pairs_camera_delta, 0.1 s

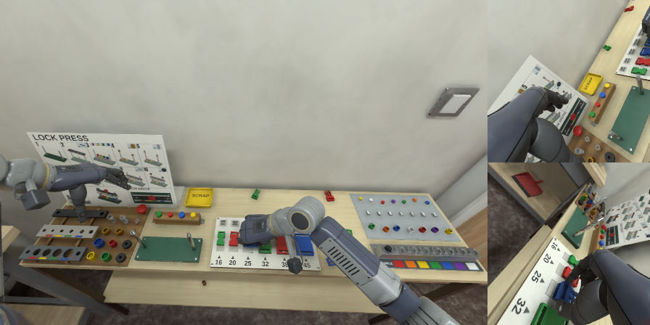R 28 245 636, 0 58 82, -100 -3 3, 16, tips 15 26 124, 15 69 125, 7 45 62, -10 43 56, -22 41 51. L -348 96 527, 0 71 70, -54 59 -60, 96, tips 15 12 123, 21 -106 124, 4 -106 125, -13 -107 122, -28 -104 102. Base. Camera 1482, 0 -71 -70

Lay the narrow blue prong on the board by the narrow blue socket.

R: position x=-10 y=+28 z=-12 rotation rx=-0.4 ry=-0.1 rz=-0.2 grip=-15 thumb thumb_x=+1 thumb_y=+15 thumb_z=-4 index index_x=+2 index_y=-15 index_z=-4 middle middle_x=+0 middle_y=+0 middle_z=+0 ring ring_x=+0 ring_y=+0 ring_z=+0 little little_x=+1 little_y=+0 little_z=+0 | L: position x=+0 y=+0 z=+0 | base forward=+0 left=+0 turn_left=+0.0
